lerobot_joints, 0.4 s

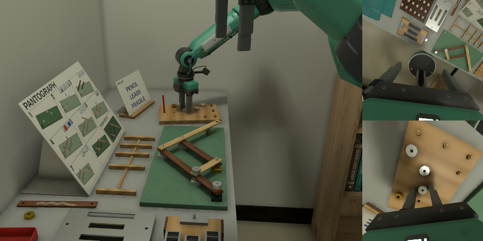R joints 21 85 -55 88 -96 55 -19, 409 -656 814, 1 -1 -100, -39 92 -2, 35. L joints 91 26 -65 108 100 -114 85, 493 73 1237, 0 0 -100, 0 -100 0, 110. Torso joints 718. Base. Camera 723 698 1361, -20 -90 -40, -98 21 0
{"right_j1.pos": 20.9, "right_j2.pos": 84.9, "right_j3.pos": -55.1, "right_j4.pos": 88.3, "right_j5.pos": -95.7, "right_j6.pos": 55.4, "right_j7.pos": -19.2, "right_grip.pos": 31, "left_j1.pos": 91.3, "left_j2.pos": 26.0, "left_j3.pos": -65.0, "left_j4.pos": 108.2, "left_j5.pos": 99.6, "left_j6.pos": -113.9, "left_j7.pos": 84.5, "left_grip.pos": 100, "t1.pos": 717.8, "forward.pos": 0.0, "left.pos": 0.0, "turn_left.pos": 0.0}

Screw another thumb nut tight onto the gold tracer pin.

{"right_j1.pos": 20.8, "right_j2.pos": 85.0, "right_j3.pos": -55.1, "right_j4.pos": 88.4, "right_j5.pos": -96.1, "right_j6.pos": 54.9, "right_j7.pos": -18.4, "right_grip.pos": 0, "left_j1.pos": 91.3, "left_j2.pos": 25.9, "left_j3.pos": -65.0, "left_j4.pos": 108.2, "left_j5.pos": 99.6, "left_j6.pos": -113.9, "left_j7.pos": 84.5, "left_grip.pos": 100, "t1.pos": 717.7, "forward.pos": 0.1, "left.pos": 0.0, "turn_left.pos": 0.0}
